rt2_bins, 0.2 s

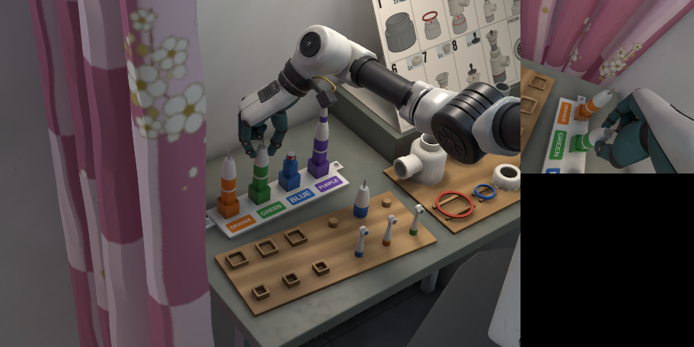R 602 -317 927, 0 -1 -100, 70 72 0, 8, tips 15 29 124, 16 60 125, 6 44 72, -10 41 64, -21 40 58. Base. Camera -25 711 1930, 39 -64 -66, -84 -55 4

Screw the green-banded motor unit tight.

0 129 127 128 128 128 126 255 128 129 128 128 127 127 128 128 126 128 128 126 128 128 127 128 128 128
